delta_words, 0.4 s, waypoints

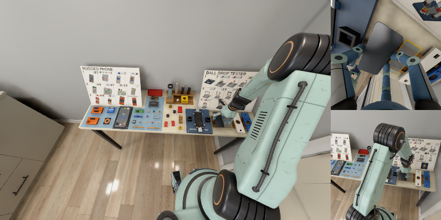R 405 697 377, 0 100 0, 100 0 -5, 48, tips 0 -58 146, 16 11 147, -16 11 147. Base. Camera 744, 0 84 55, 100 0 0

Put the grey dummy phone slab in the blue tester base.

R left 71 up 37 away 5 tipaway 0 close 15t500515499i496491497m504491497 B500500500
